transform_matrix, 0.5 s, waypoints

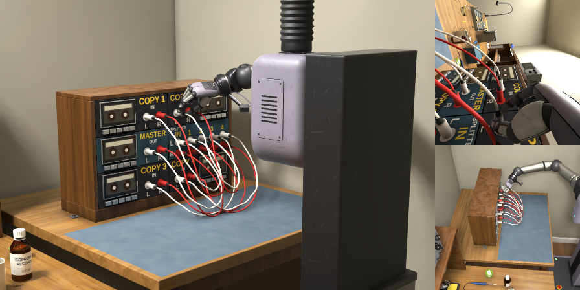R 609 -187 1070, 61 33 -72, 0 91 41, 7, tips 16 26 104, 14 55 105, 5 37 54, -8 34 49. Base. Camera -802 1024 1334, 71 -68 -19, -69 -72 0
matrix: -0.793 0.003 0.610 0.609 0.254 0.910 0.326 -0.187 -0.554 0.414 -0.722 1.070; gripper: 0.007; thumb: 0.016 0.026 0.104; index: 0.014 0.055 0.105; middle: 0.005 0.037 0.054; ring: -0.008 0.034 0.049
base: 0.000 0.000 0.000

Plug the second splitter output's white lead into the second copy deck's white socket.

matrix: -0.791 0.002 0.611 0.526 0.253 0.911 0.325 -0.193 -0.557 0.412 -0.721 1.125; gripper: 0.014; thumb: 0.013 0.021 0.104; index: 0.014 0.057 0.105; middle: 0.005 0.036 0.062; ring: -0.008 0.034 0.055
base: -0.001 0.000 -0.001
